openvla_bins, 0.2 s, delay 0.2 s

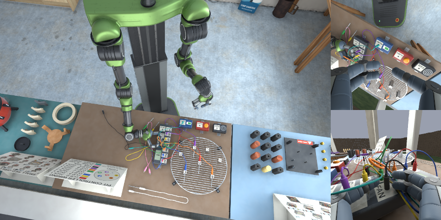R -34 238 1517, 85 49 -20, -52 76 -39, 24, tips 0 -21 130, 12 20 131, -12 19 130. L 230 -17 1438, -25 57 78, 94 -5 33, 22, tips 0 20 130, 12 -19 131, -12 -19 130. Base. Camera 2389, 0 -41 -91

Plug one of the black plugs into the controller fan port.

120 123 129 128 128 128 50 128 129 128 128 128 128 128 128 128 128 128 128 128 128 128 46 128 128 128 128 128 128 128 128 128 128 128 128
